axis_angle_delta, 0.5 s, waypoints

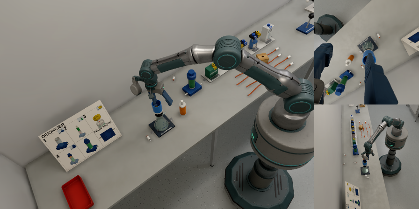R 721 2 340, 0 1 -100, 99 -11 0, 80. Base. Camera 389 756 1358, 25 -57 -79, -97 -21 -15

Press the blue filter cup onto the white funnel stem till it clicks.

done
